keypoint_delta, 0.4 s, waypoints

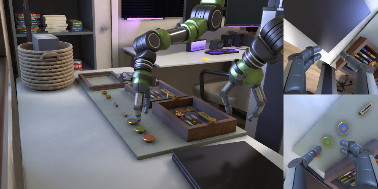R 4 374 875, -1 100 2, 22 -2 98, 47, tips 0 -33 145, 12 32 147, -12 31 146. L 290 308 741, 0 100 0, -81 0 59, 47, tips 0 32 145, 12 -32 147, -12 -32 147. Base. Camera 1196, 1 33 94, 100 -2 0

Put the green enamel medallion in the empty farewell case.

R497548490504499490501501500t500501500i500500500m500500500 L500500501497499502504499496t500500500i500500501m500500501 B500500500
